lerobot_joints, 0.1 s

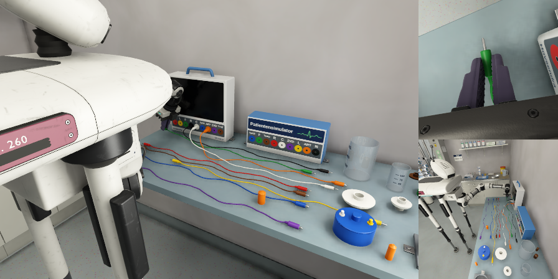R joints -59 103 98 69 -80 -87 -91, 826 353 44, 7 41 -91, 99 -16 0, 10. Torso joints 549. Base. Camera -103 -472 535, 77 47 -42, 51 -86 -2
{"j1.pos": -59.3, "j2.pos": 102.9, "j3.pos": 97.9, "j4.pos": 69.5, "j5.pos": -80.4, "j6.pos": -87.3, "j7.pos": -90.8, "grip.pos": 9, "t1.pos": 549.5, "forward.pos": 0.0, "left.pos": 0.0, "turn_left.pos": 0.0}

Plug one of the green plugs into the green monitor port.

{"j1.pos": -61.4, "j2.pos": 104.0, "j3.pos": 95.7, "j4.pos": 72.8, "j5.pos": -80.8, "j6.pos": -86.0, "j7.pos": -83.7, "grip.pos": 0, "t1.pos": 549.4, "forward.pos": 0.1, "left.pos": 0.0, "turn_left.pos": 0.0}
